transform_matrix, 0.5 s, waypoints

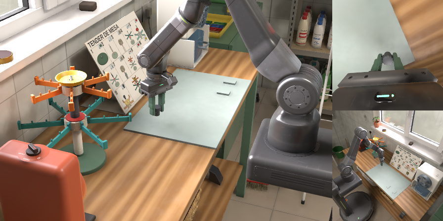R 534 -72 66, 0 0 -100, 44 90 0, 30. Base. Camera 2 1255 859, 31 -82 -49, -94 -35 1
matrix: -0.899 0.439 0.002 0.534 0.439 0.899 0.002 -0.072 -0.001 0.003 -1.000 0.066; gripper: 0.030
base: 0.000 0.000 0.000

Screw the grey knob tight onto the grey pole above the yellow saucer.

matrix: -0.922 0.386 0.004 0.545 0.386 0.922 0.003 -0.051 -0.003 0.004 -1.000 0.236; gripper: 0.000
